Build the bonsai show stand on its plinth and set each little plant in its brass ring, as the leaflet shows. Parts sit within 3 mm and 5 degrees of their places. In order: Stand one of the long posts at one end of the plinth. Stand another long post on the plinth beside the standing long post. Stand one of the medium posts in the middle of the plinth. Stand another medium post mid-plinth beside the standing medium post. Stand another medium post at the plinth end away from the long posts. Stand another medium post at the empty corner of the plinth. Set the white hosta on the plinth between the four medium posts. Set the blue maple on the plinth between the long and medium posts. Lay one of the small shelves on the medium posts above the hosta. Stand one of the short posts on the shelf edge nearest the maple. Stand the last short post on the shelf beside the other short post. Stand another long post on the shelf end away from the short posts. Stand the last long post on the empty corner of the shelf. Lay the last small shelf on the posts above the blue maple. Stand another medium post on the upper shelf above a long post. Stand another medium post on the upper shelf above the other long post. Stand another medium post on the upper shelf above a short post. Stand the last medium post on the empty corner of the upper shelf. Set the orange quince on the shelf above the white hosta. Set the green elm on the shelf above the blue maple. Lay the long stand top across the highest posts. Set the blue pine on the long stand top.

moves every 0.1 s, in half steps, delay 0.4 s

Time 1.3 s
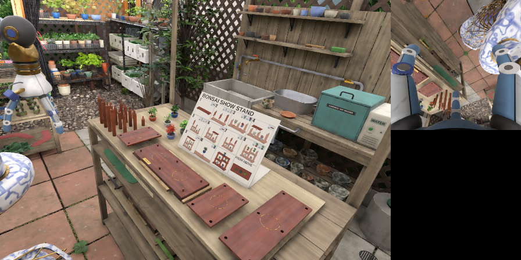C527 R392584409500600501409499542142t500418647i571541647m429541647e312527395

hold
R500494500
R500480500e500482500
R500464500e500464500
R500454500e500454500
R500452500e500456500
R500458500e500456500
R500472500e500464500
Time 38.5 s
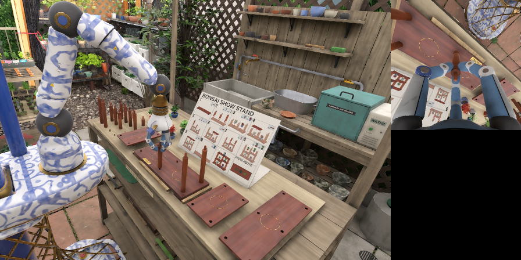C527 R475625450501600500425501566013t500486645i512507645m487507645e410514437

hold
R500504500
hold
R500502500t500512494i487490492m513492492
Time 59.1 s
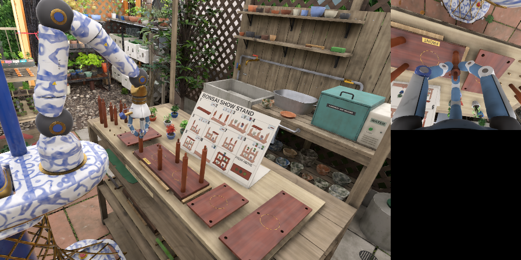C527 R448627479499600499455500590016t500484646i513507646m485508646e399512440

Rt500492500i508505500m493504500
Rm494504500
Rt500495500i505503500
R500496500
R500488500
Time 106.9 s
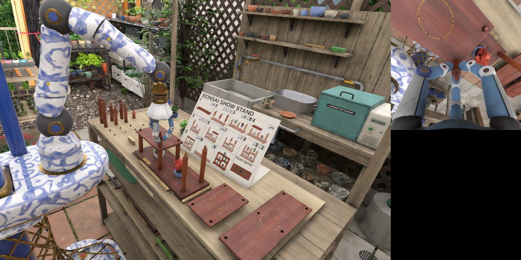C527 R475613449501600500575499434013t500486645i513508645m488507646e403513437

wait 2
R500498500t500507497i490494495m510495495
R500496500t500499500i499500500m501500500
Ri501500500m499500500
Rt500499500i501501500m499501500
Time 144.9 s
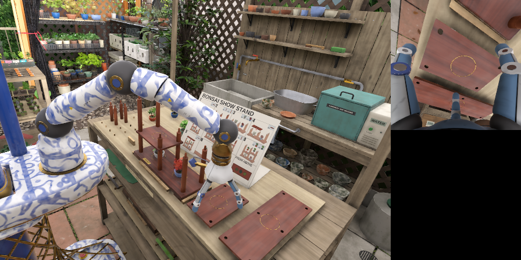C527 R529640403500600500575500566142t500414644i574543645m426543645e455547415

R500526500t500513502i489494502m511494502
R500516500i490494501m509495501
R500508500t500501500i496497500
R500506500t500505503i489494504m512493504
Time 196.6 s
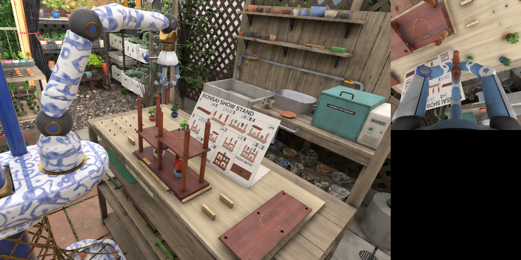C527 R476577502500600501516499599013t500486646i513507645m488507646e417517445

R531486403
R522490426
R516502461497500500500
R510512485
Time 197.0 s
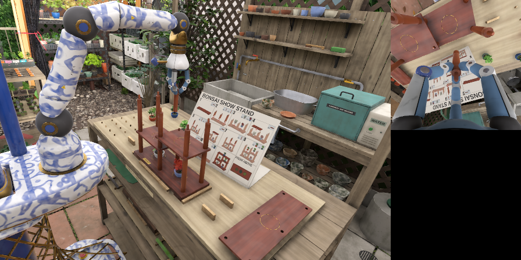C527 R488574478500600500518500598013t500486646i513507645m488507646e416516438

R507514498
R503510500
R502506501
R500504500
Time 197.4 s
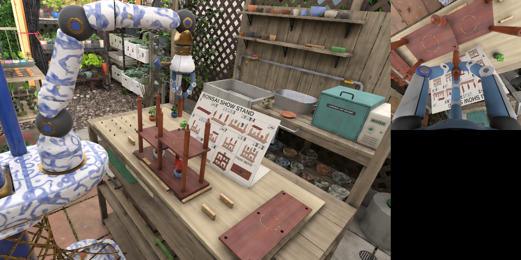C527 R492573465500600501519499598013t500486646i513507645m488507646e417516436

hold
hold
hold
R496508499
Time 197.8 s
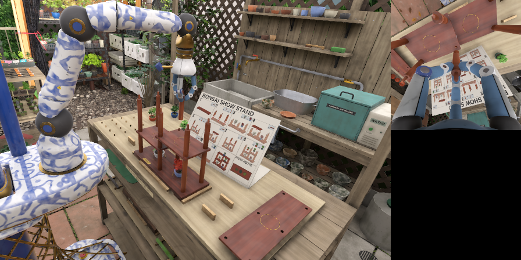C527 R493575465500600500519500598013t500486646i513507645m488507646e417516436

R490518496
R488530495500500497500
R491538495
R498536499
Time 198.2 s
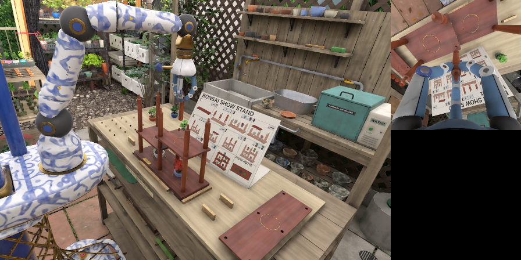C527 R493576465500600500519500598013t500486646i513507645m488507646e417516436

R506530502
R507522504
R504518501
R501512498
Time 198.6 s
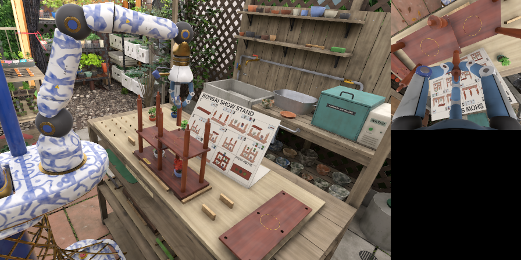C527 R491583464501600500519500598013t500486646i513507645m488507646e415515436

R498508499
hold
R500502500
hold
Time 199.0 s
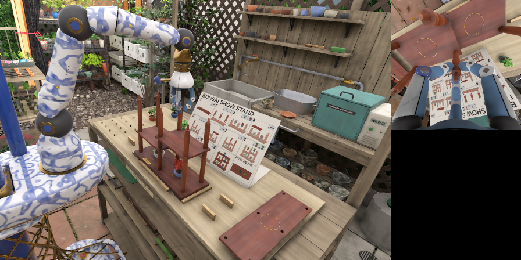C527 R492587464501600500519500598013t500486646i513507645m488507646e416516436

hold
R500500500t500510495i487493492m513492492
R500498500t500503499i495497498m505497498
Rt500499500i501500500m499500500
R500498500t500499500i501501500m499501500
Rt500498500i501501500m499501500
Ri502501500m498501500
Rt500494500i505503500m495503500
Rt500491500i508504500m492505500
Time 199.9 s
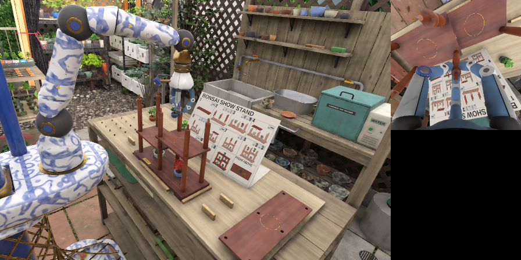C527 R492588464501600500519500598017t500484646i515508646m486508646e416516436

Ri506504500
hold
R500498500
R500490500t500499500
R499480502t500497500i502501500m497501500
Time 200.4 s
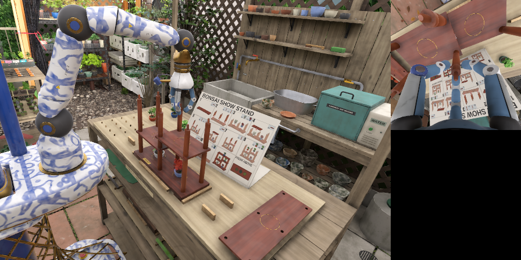C527 R492587464501600500519500598032t500476646i521512646m480512646e416516436

R495472509t500492500i507504500m493504500
R491468519t500487500i512507500m488506500
R482462545500502500500t500484500i515509500m485508500
R468456573t500483500i515509500m485509500
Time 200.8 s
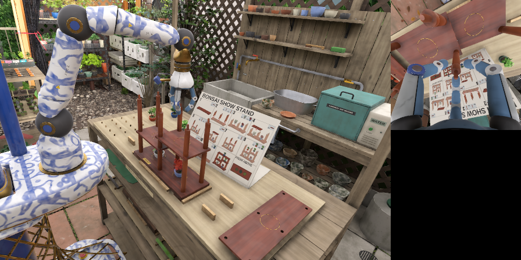C527 R492585464501600500519500598037t500474646i523513646m477513646e416516436

R457454598500502500500
R451454611502504501500
R449460617502504501500
R449468620502504501500
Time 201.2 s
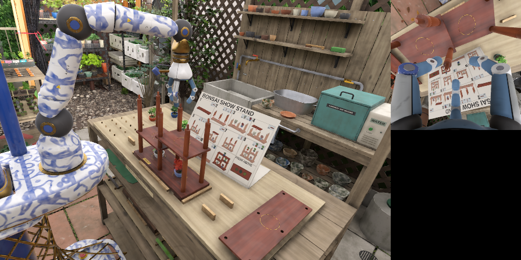C527 R488578473501600500520500598070t500456646i537522646m463521646e414515438

R447476623
R447484623502504501500
R447492623
R445500625500504500500e526534568
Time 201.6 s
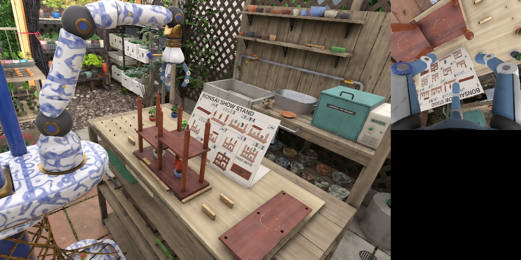C527 R477569497501600500523500597083t500450646i543525646m457525646e416517445

R445514625e522540572
R446528620503504500500e514544578
R450548613
R454566605503504500500
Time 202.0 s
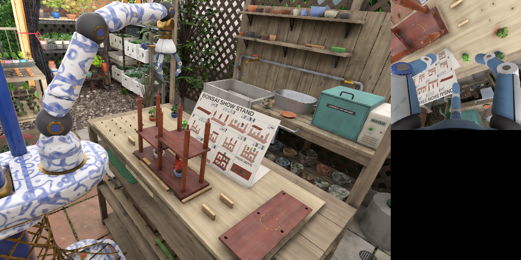C527 R466567523500600499525501597083t500450646i543525646m457525646e421523458

R460584595
R465598583503502500500
R470608569503502500500
R475614560
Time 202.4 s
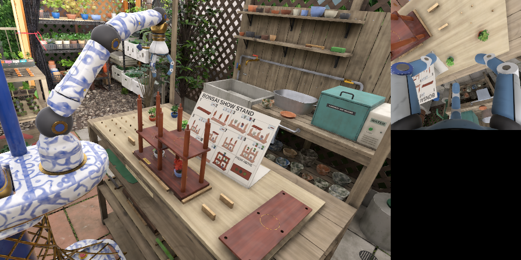C527 R455576547500600499528501596083t500450646i543525646m457525646e423532475

R479620555502502501500
R477622554502502501500
R479614548501502498500
R482600542501502498500
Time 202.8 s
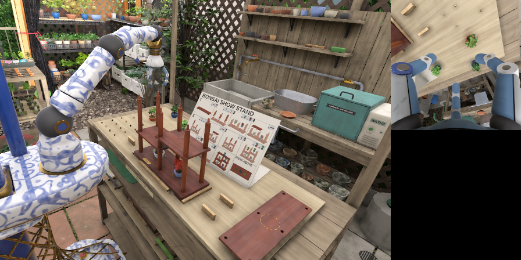C527 R448598562500600500530500595083t500450646i543525646m457525646e422541485

R489576531
R496552517
R498530506
R500516500
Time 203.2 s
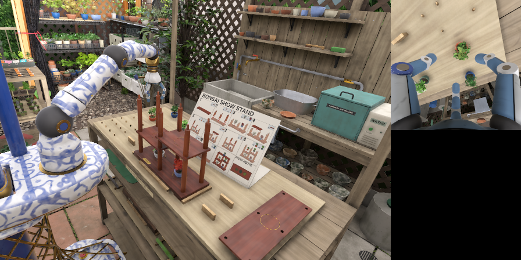C527 R443621573500600499531501595083t500450646i543525646m457525646e422552495

hold
R503502500
R500500500
hold
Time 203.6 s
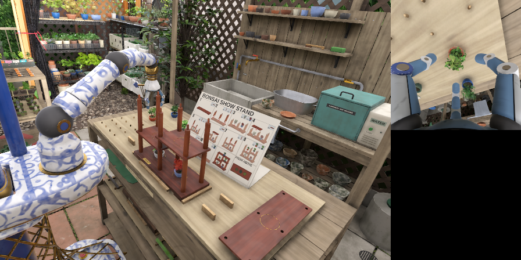C527 R442629575500600499532500595083t500450646i543525646m457525646e422556497

hold
R500508500
R500518500
R500538500
R501556498t500502500i499499500m501499500
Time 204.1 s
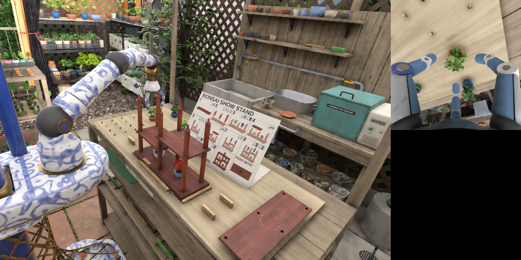C527 R443630575500600500532500595083t500450646i543525646m457525646e422556497

R501564498t500505500i496497500m504497500
R500560500t500507500i494496500m506496500
R500548500t500511500i490494500m510494500
R500538500t500512500i490494500m510494500
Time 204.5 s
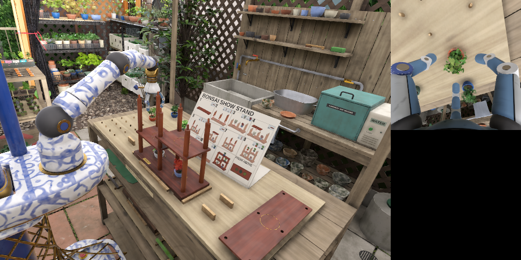C527 R442635575500600500532500595083t500450646i543525646m457525646e423558498

R498524499t500512500i490494500m510494500
R500510500t500512500i490494500m510494500
R500502500t500510500i491495500m510495500
R501502498t500503499i496498499m504498499
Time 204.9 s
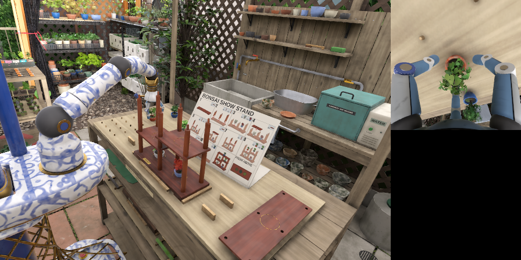C527 R443647575500600500532500595066t500459646i536520646m464520646e424562500

Rt500505498i493496497m508495497
R500500500t500508496i488493495m512492494
Rt500509497
Rt500510497i488494496m512493495
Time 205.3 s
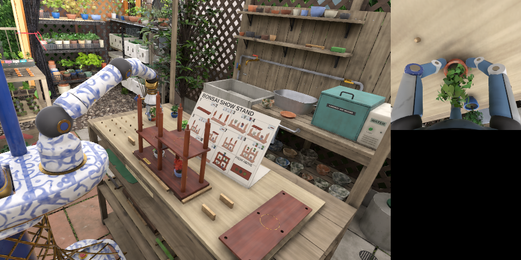C527 R442650575500600500532500595042t500472647i525515646m474515647e424563500

hold
Rm512493496
R500496500
R500486500
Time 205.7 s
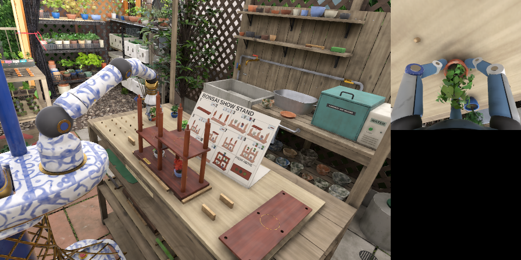C527 R443650575500600500532500595039t500473646i524513645m476514645e424563500

R501468496
R503444484
R507422474
R509398465
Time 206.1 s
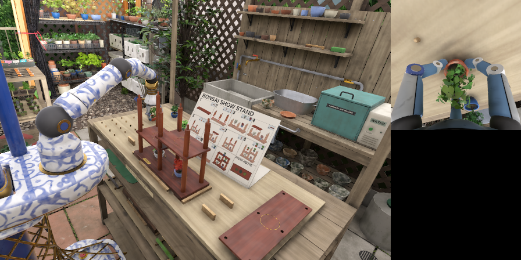C527 R443649575500600500532500595039t500473646i524514645m476514646e424562500

R511384459e504434453
R511378457e502438449
R511378457
R510380458499502502500
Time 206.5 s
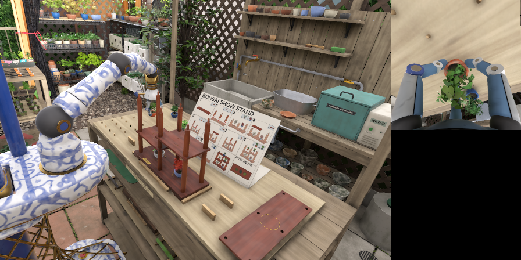C527 R443637571500600500532500595039t500473646i524514645m476514646e424552494

R510378458
R511378457
R512378455
R513382448
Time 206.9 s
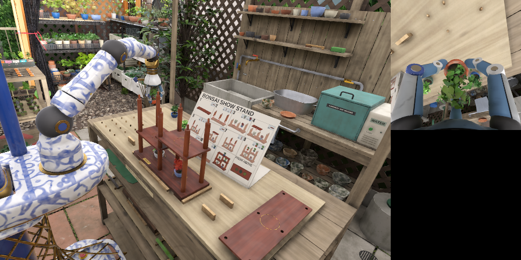C527 R446611563500600500532499595039t500473646i524514645m476514646e423540484

R518390436
R521402420
R524416407
R528434394
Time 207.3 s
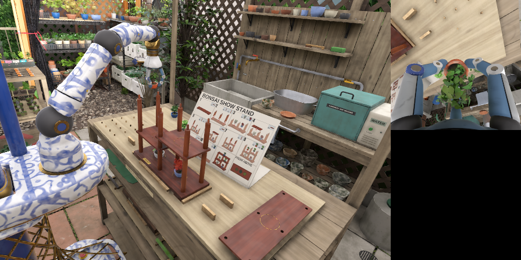C527 R448589555500600501532499595039t500473646i524514645m476514646e421534478

R531454384
R532474377
R532488374
R533496373
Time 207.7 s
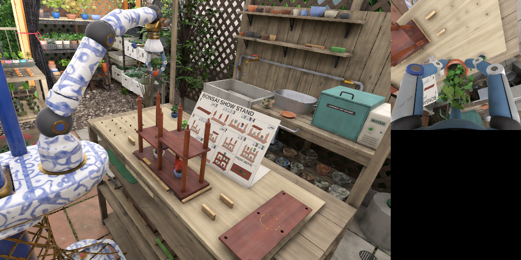C527 R452567537500600501532499595039t500473646i524514645m476514646e418523463

R533500373
R532508374
R531522379i488493496m511492495
R530546386
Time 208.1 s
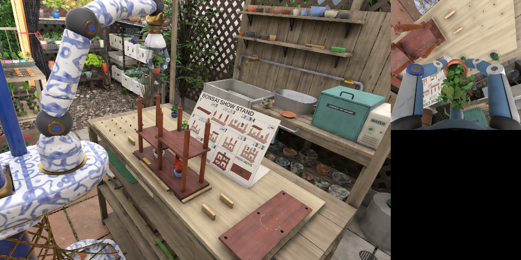C527 R459562512500600501532499595039t500473646i524514645m476514646e409515446

R526570403
R519594426497500500500
R512610452
R507622474
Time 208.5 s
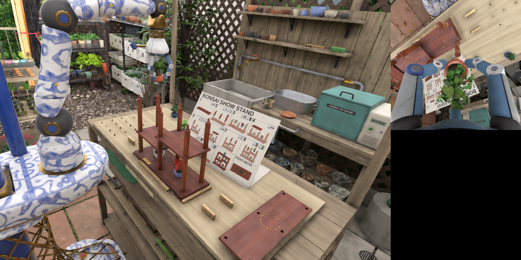C527 R466566486500600501532499595039t500473646i524514646m476514646e399512437

R504620490
R500608497
R500590500
R499562502
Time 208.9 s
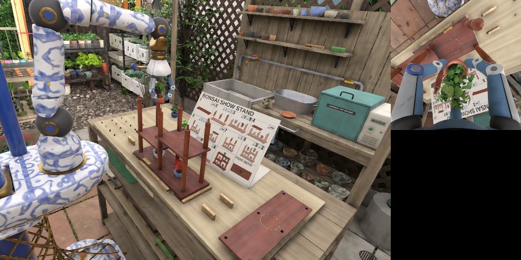C527 R469583473500600501532500595039t500473646i524513646m476513646e398512436

R499536502
R500518500
R500510500
R500504500
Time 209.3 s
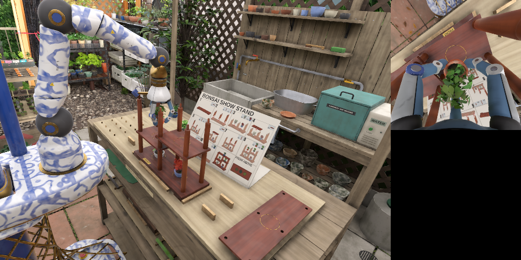C527 R470606472500600500532500595039t500473646i524513646m476513646e403513437

hold
hold
R501508498499500502500
R503520500
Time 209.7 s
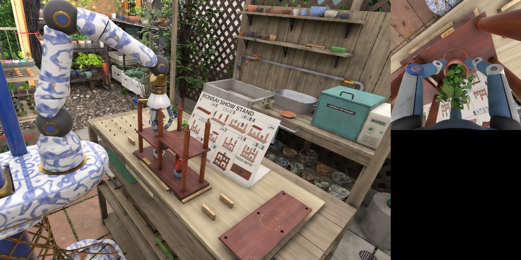C527 R470612472500600500532500595039t500473646i524513646m476513646e405513438

R503526500499500504500
R501526498
R501520498
R500512500
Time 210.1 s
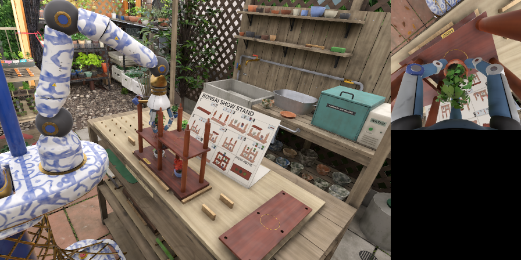C527 R469614472500600499532501595039t500473646i524513646m476513646e406513438

R500506500
hold
R500504500
hold
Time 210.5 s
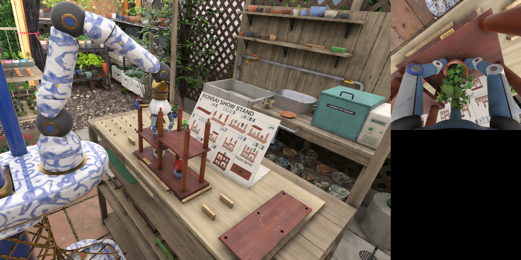C527 R470618472498600499533501595038t500473646i524513646m476513645e410514439

Rt500507498i492495497m508496498
R500500500t500502499i497498499m503499499
R500498500t500499500i501500500m499500500
R500498500t500499500i501501500m499501500
Rt500498500i502501500m498501500
Rt500498500i502501500m498501500
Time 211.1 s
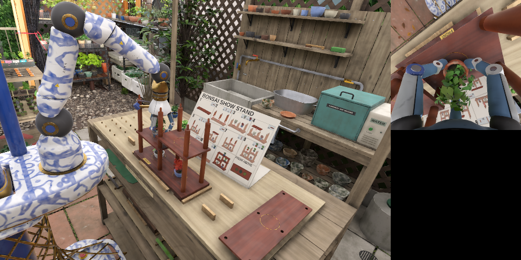C527 R470618472498600499533501595038t500473646i523513646m476513645e410514439

R500498500t500494500i505503500m495503500
Rt500490500i508505500m492505500
Ri508505501m493505501
Rm495504501
hold
R500498500t500497501i503502500m497502501
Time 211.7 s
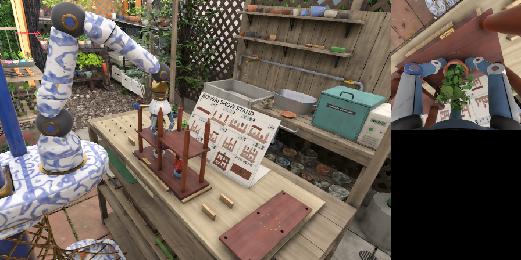C527 R470618472498600499533501595048t500468646i528515646m472515645e410514439

R500488500t500492501i507505500m493504501
R500474500t500490500i509506500m491505500
R500446500i507504500
R500416500
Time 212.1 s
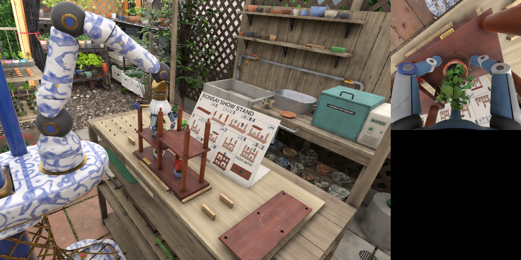C527 R470618472498600499532501595062t500461646i534519647m466519646e410514439

R497390503
R493376508
R483374525500502500500
R471382546
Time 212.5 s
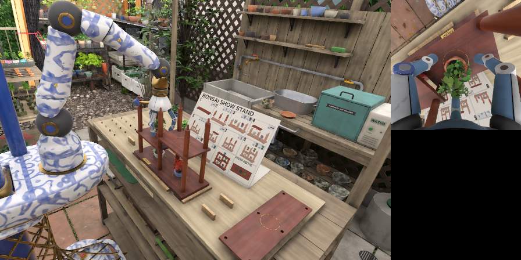C527 R470610472498600499532501595082t500451646i542524647m458524647e405513437

R454404571500504500500
R443428591
R439458598502504501500
R441480592
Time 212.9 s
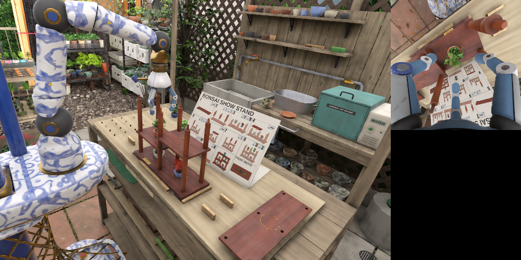C527 R468585475499600499533501594083t500450646i543525647m457525647e398512436

R457494568502502501500
R472498545
R486500525
R491500513
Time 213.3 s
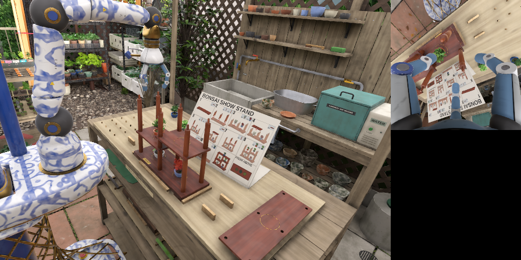C527 R456572493499600499535501594083t500450646i543525647m457525647e397512439

R495500506500502500500
hold
hold
hold
